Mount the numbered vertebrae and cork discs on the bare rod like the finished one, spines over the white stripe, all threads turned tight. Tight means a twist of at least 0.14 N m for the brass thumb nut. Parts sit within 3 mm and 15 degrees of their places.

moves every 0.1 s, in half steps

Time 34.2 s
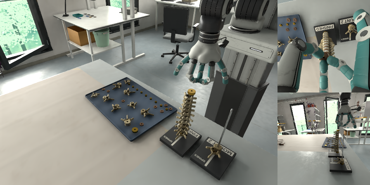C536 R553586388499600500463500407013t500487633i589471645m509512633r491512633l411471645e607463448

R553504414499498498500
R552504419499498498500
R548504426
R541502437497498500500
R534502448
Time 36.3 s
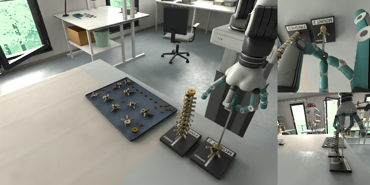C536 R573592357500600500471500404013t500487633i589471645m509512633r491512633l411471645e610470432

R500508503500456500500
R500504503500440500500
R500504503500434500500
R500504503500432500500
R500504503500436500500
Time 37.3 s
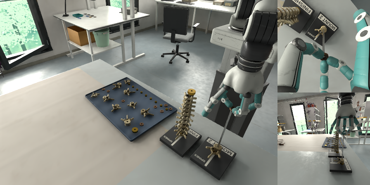C536 R572594357500600500547500412013t500487632i589471645m508514633r492513633l411471645e609471431

R501508504498500501500
R502516506498500504500
R502522506492502512500m497495496
R504524505487502522500
R502538506483502527500
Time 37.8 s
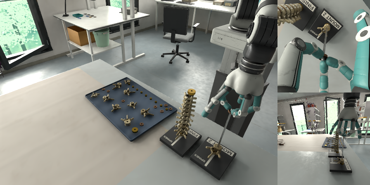C536 R572599358488599493547499412010t500487632i589471645m507512631r493510630l411471645e611469432

R501550504483500527500t500505497m499496498r501498499
R500540503485500526500
R501536504485502523500m499497499r500499501
R501536504485500520500m498497498
R500534503489500517500
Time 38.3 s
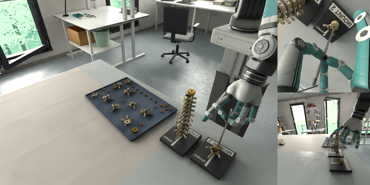C536 R572609358469593481547498412010t500487632i589471645m507512631r493510630l411471645e614470429

R501534504492500515500r501499500
R501532504492502515500
R500536503492502515500
R498546501492500512500
R498554501492500512500
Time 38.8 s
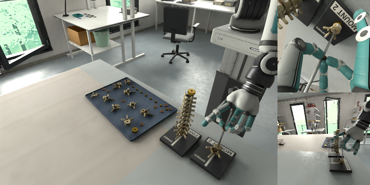C536 R573618358458587474547497412009t500487632i589471645m507511631r493510629l411471645e614475423

R498560501492500509500
R498568501
R498560501m498499499r503500501
R496538501m499498499
R496522501r503499501
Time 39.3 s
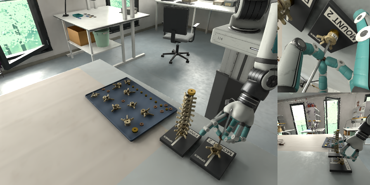C536 R573631358454584471548496412009t500488631i589471645m506510630r490510628l411471645e613484414

hold
hold
R497500500500500500500
hold
hold
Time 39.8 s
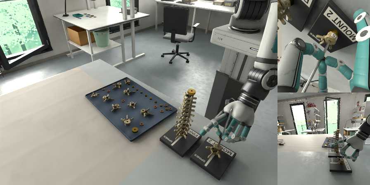C536 R573631358455584471548495412009t500488631i589471645m506509630r490510629l411471645e613484414

hold
hold
R500498503500500500500
hold
R498500501r504498499
hold
R500498503
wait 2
